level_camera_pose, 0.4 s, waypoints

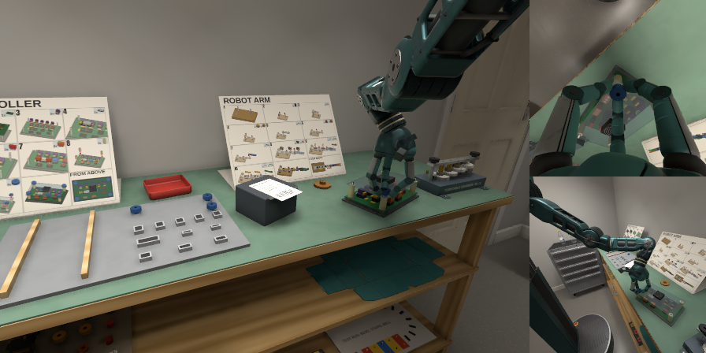R 318 293 683, 0 100 0, -71 0 71, 21, tips 0 -18 153, 16 9 153, -17 10 152. Base. Camera 365, 1 36 93, 100 -3 0
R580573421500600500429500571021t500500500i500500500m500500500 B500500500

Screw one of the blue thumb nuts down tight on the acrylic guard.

R579573421500600500420500560027t500497500i503501500m498502500
